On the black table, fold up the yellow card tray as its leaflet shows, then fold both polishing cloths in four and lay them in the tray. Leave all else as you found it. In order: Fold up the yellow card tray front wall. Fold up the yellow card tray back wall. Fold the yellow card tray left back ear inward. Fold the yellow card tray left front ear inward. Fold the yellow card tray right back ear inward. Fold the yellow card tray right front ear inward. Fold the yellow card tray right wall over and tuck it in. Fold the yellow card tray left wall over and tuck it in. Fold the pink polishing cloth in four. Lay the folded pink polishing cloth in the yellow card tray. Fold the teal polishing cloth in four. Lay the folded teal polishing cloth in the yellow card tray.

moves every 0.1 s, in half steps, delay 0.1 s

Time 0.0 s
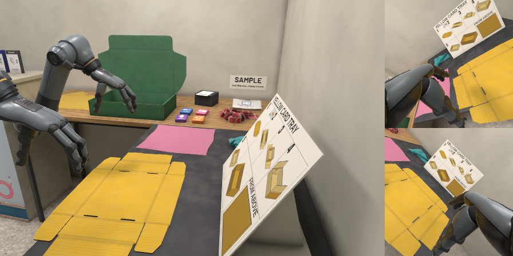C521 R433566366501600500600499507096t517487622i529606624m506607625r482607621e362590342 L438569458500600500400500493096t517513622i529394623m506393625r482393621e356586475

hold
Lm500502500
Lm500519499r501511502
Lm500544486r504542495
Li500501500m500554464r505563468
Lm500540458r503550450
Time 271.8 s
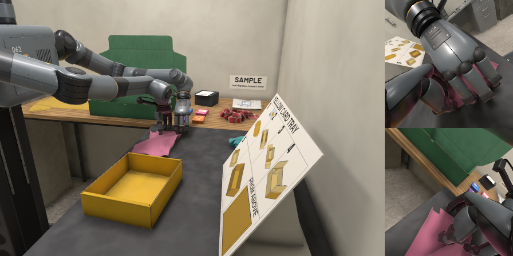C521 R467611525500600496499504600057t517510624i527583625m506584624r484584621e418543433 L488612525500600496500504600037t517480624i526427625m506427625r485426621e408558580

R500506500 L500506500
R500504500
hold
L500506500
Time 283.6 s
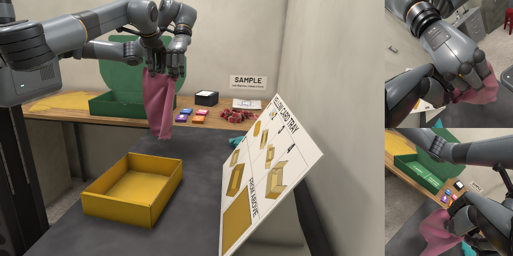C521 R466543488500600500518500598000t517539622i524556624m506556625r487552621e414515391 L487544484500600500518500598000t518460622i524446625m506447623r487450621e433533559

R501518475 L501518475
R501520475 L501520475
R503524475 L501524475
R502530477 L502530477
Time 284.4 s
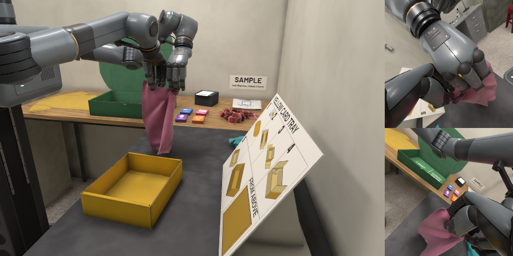C521 R467554480500600500518500598000t517539622i524556624m506556625r487552621e412520387 L488555476500600500518500598000t518460622i524446625m506447623r487450621e434538556

R507530539 L509526538
R507530539 L509530540
R508528535 L509530538
R509530533 L508530535
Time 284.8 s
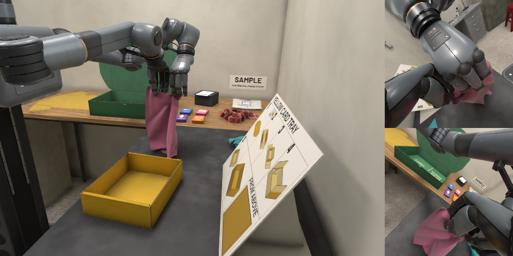C521 R469560488500600500518500598000t517539622i524556624m506556625r487552621e415523393 L490561484500600500518500598000t518460622i524446625m506447623r487450621e431540560

R507530533 L507530533
R506530534 L507530533
R506530536 L508530535
R508530535 L508530535
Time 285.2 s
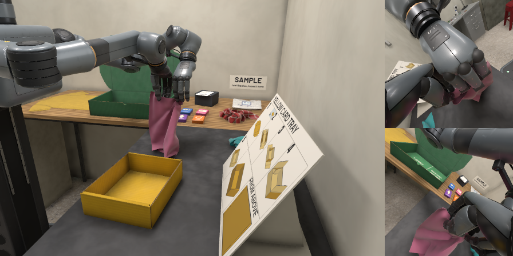C521 R470566494500600500518500598000t517539622i524556624m506556625r487552621e417525397 L491567490500600500518500598000t518460622i524446625m506447623r487450621e429542563

R506532536 L507530537
R506532536 L506530536
R506530534 L506530534
R507530533 L506530534
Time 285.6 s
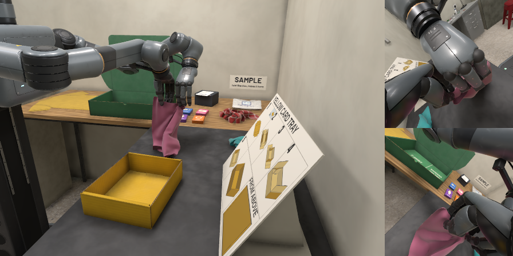C521 R472574503499600500518500598000t517539622i524556624m506556625r487552621e420529406 L493575499500600500518500598000t518460622i524446625m506447623r487450621e426545567

R505530532 L507530533
R504530534 L505530532
R504528534 L505528532
R505528532 L505528532
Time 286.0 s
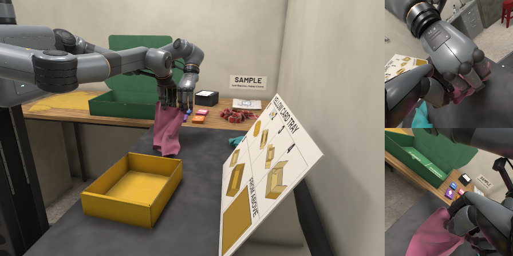C521 R474580510499600500518500598000t517539622i524556624m506556625r487552621e421532413 L494581506500600500518500598000t518460622i524446625m506447623r487450621e424546569

R506528530 L505528532
R506528530 L506528530
R504528529 L506526530
R505526527 L505526527
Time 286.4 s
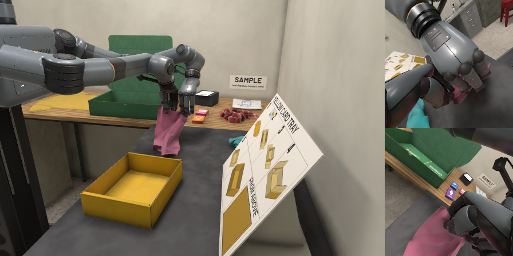C521 R475586517499600500518500598000t517539622i524556624m506556625r487552621e421534421 L496587513500600500518500598000t518460622i524446625m506447623r487450621e423548571

R503526525e501502530 L505526527
R503524525499500497500 L503524525
R504522523 L504522523
R502522522500500500500 L505522521
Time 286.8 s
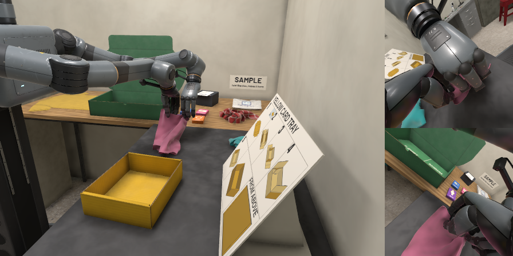C521 R476592522500600500518500598000t517539622i524556624m506556625r487552621e421535428 L497593519500600500518500598000t518460622i524446625m506447623r487450621e422549571

R503522520 L503522520
R504520518 L504522518
R502518518 L504520518
R503518516 L503518516
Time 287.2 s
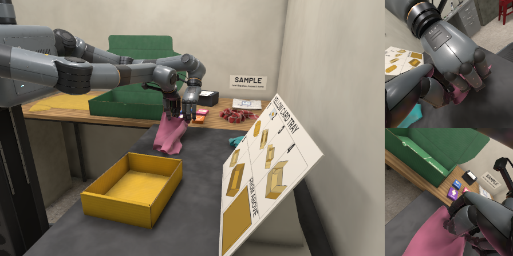C521 R477596526499600500518500598000t517539622i524556624m506556625r487552621e420537434 L498598523500600500518500598000t518460622i524446625m506447623r487450621e421550571

R501516513 L501514513
L502508507
R499502502
hold
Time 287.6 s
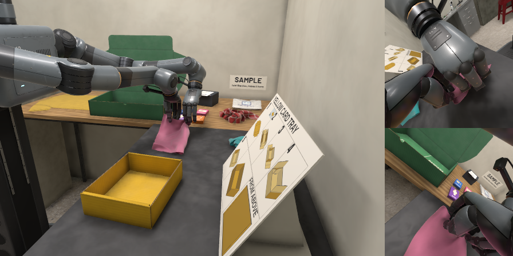C521 R477599529500600500518500598000t517539622i524556624m506556625r487552621e419538436 L498600525500600500518500598000t518460622i524446625m506447623r487450621e421550571

hold
hold
R502502505 L500500504
R503504510 L503502510
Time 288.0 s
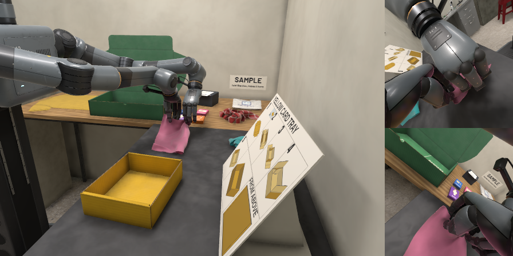C521 R477599529500600500518500598000t517539622i524556624m506556625r487552621e419538437 L498600525500600500518500598000t518460622i524446625m506447623r487450621e421550571

R504504512 L506504513
R505504515e497490525 L506506513
R507504515e496486528 L507506515
R508504518e492488533 L506504517
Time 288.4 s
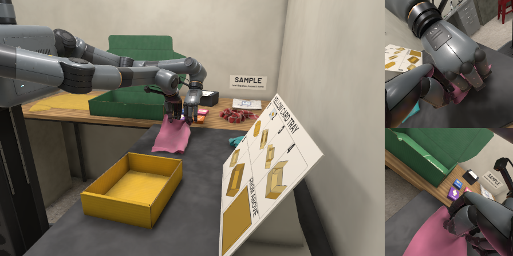C521 R478600532499600500518500598000t517539622i524556624m506556625r487552621e418537443 L499601528500600500518500598000t518460622i524446625m506447623r487450621e422550571

R508504518e489490534 L506504517
R506504517e488492536 L506504517
R507502515501500498500e490494537 L506504517
R505502515e489492534 L507504515
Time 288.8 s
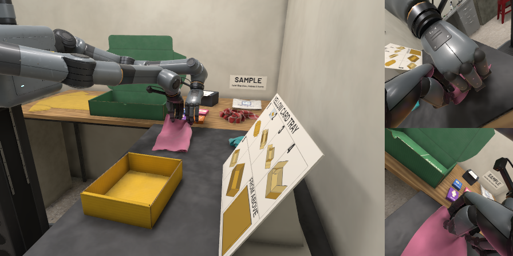C521 R480601536499600500518500598000t517539622i524556624m506556625r487552621e416535451 L501602532500600500518500598000t518460622i524446625m506447623r487450621e422549570

R504500512 L506502513
R502500507 L505502510
L502500507
R500500500
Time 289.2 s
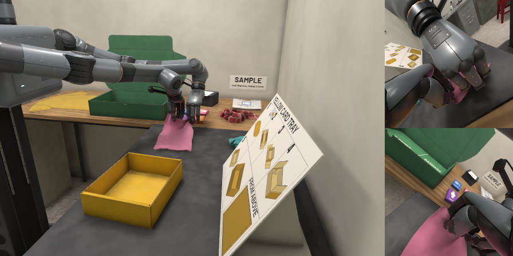C521 R480602538500600500518500598000t517539622i524556624m506556625r487552621e415534455 L502603535500600500518500598000t518460622i524446625m506447623r487450621e423549570

hold
hold
R500492496 L500492496
R500486489 L500486489
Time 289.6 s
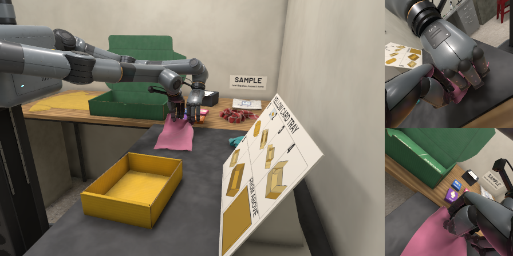C521 R480602538500600500518500598000t517539622i524556624m506556625r487552622e415534454 L502603535500600500518500598000t518460622i524446625m506447623r487450621e423549570

R500482483e518482464 L497482484
R497480480500498500500e519476462 L496480482
R496480477 L497480480500498500500
R494482476 L498480478
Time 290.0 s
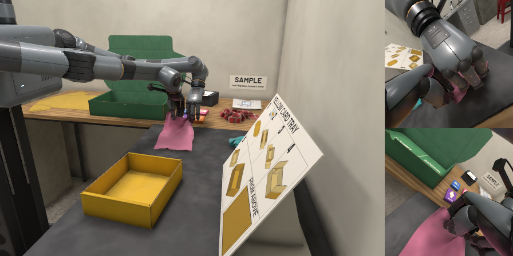C521 R480598534500600500517500599000t517539622i524556624m506556625r487552621e419530446 L501599531500600501518499598000t518460622i524446625m506447623r487450621e423548570

R497480473499498502500 L497480473
R498480471 L496480471500498500500e501494503
R497480467502498501500 L497482469e502492501
R496482464 L497482469502498501500
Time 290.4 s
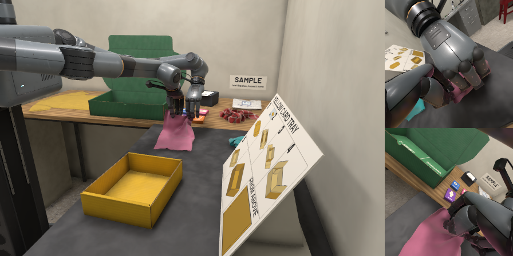C521 R479594528500600500516500599000t517539622i524556624m506556625r487552621e421527437 L501595526500600501516499599000t518460622i524446625m506447623r487450621e423547570

R495484462504498501500 L496484464
R494488464504498500500 L497486463503498499500
R496492464504498500500 L497490463504498500500
R496496464504500501500 L496496464504498500500
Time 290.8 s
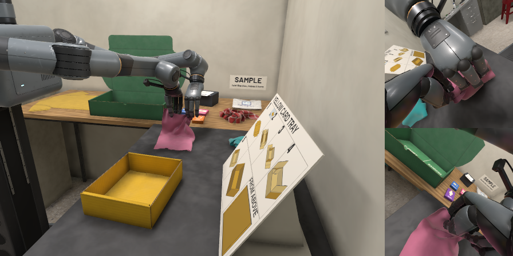C521 R479591521501600503515497599000t517539622i524556624m506556625r487552622e422526426 L500592518500600503515497599000t518460622i524446625m506447623r487450621e424547569

R498498465504500501500 L497500467504498500500
R497500467506498500500 L497500469505498498500
R497502469506498500500 L496500471505500498500
R496504471504498500500 L497502473504500500500
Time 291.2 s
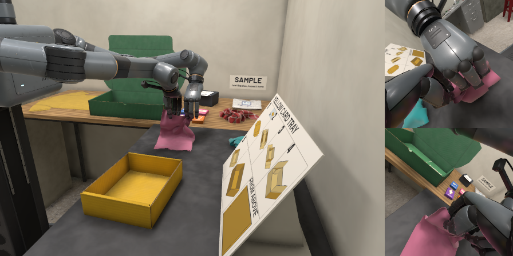C521 R478590513501600507514493599000t517539622i524556624m506556625r487552621e422528417 L499592511501600507514493599000t518460622i524446625m506447623r487450621e425547567

R497504473504498500500 L498502476504498500500
R500502478504500500500 L499504480504498500500
R499502487504500500500 L499502487503500499500
hold
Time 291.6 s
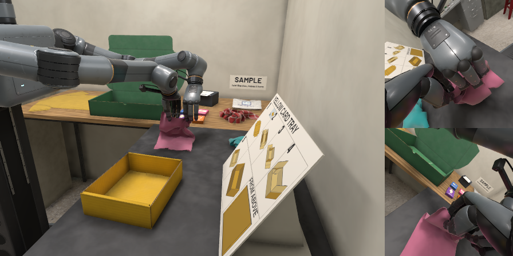C521 R478591508501599510513490599000t517539622i524556624m506556625r487552621e421529412 L499592507501600510513490599000t518460622i524446625m506447623r487450621e426548564

hold
hold
hold
hold
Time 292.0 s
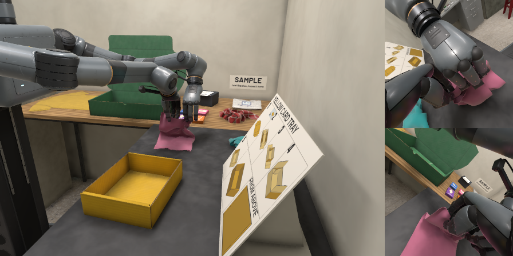C521 R478591508501599511513489599000t517539622i524556624m506556625r487552621e421529412 L499592506501600510513490599000t518460622i524446625m506447623r487450621e426548564

R498502493 L498502493504500500500
R497504486504500500500 L497506486506500500500
R496508477507500498500 L495508479506500500500
R493512472509500499500 L495510473507500498500
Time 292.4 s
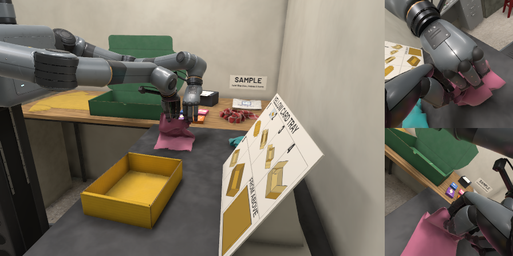C521 R477592506502599513513487598000t517539622i524556624m506556625r487552621e420531408 L499593505501599513513487598000t518460622i524446625m506447623r487450621e427548563

R493512472509500499500 L496512471510500497500
R493514474509500499500 L493514472509500499500
R493516472509500499500 L493514472509500499500
R493520472511500500500 L493518474511500498500
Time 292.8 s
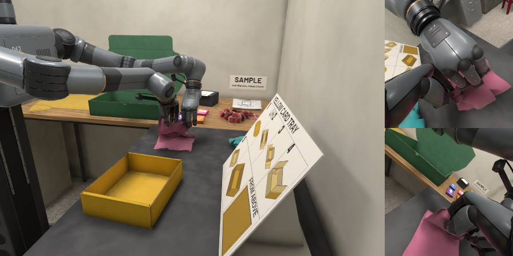C521 R476594501503598519513481597000t517539622i524556624m506556625r487552622e417535401 L497596499502598519513481597000t518460622i524446625m506447623r487450621e428549559

R493522474511502500500 L493520472511502498500
R493522472511502498500 L493522472511502498500
R494522476511502498500 L495522474510502497500
R495524479509502499500 L495522479509502499500
